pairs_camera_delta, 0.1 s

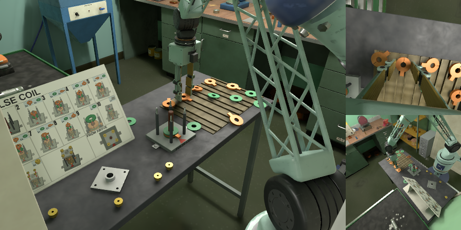R 50 -102 1339, -1 83 55, 69 -40 61, 56. Base. Camera 693, 0 -83 -55

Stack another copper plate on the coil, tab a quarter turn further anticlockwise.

position x=+0 y=-2 z=-1 grip=-10 | base forward=+0 left=+0 turn_left=+0.0
